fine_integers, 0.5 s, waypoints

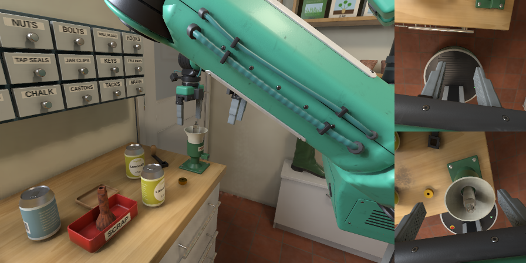R 587 -119 203, 1 1 -100, -15 -99 -1, 106. L 394 -31 251, 16 -2 -99, -16 -99 0, 42. Camera 257 563 412, 38 -87 -33, -91 -41 3
58652,-11916,20250,-31255,2397,-83,10570,39442,-3147,25126,31135,-2487,2515,4164

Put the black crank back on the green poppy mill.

66821,-8238,13010,-30541,6995,-12,4603,39583,-3071,25084,31128,-2487,2496,4164
